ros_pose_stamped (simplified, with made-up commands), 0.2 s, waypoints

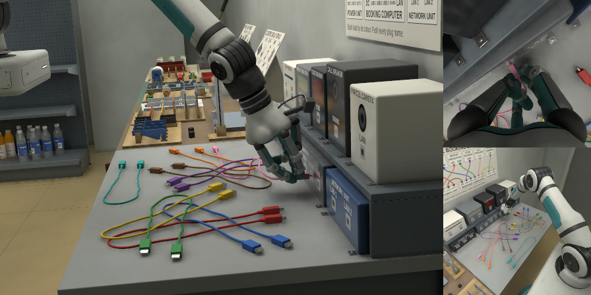R 724 -307 47, 44 1 -90, -90 -1 -44, 25, tips 0 28 100, 12 -3 148, 9 13 148, -10 14 149, -13 -1 150. Base. Camera 522 -1457 379, 5 97 -23, 100 -7 -7
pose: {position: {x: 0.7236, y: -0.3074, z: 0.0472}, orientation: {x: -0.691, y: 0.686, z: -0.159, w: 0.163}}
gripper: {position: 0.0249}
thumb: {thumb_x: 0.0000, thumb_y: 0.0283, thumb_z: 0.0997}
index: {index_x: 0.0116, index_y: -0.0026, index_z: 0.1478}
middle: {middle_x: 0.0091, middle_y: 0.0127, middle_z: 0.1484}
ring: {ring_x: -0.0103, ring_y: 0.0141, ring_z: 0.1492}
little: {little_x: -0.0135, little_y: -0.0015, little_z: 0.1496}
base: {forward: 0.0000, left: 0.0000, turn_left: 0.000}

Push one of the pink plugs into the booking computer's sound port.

pose: {position: {x: 0.7315, y: -0.3067, z: 0.0498}, orientation: {x: -0.682, y: 0.678, z: -0.192, w: 0.198}}
gripper: {position: 0.0109}
index: {index_x: 0.0086, index_y: -0.0066, index_z: 0.1469}
middle: {middle_x: 0.0071, middle_y: 0.0027, middle_z: 0.1444}
ring: {ring_x: -0.0061, ring_y: 0.0084, ring_z: 0.1461}
little: {little_x: -0.0088, little_y: -0.0009, little_z: 0.1474}
base: {forward: 0.0001, left: 0.0000, turn_left: 0.000}
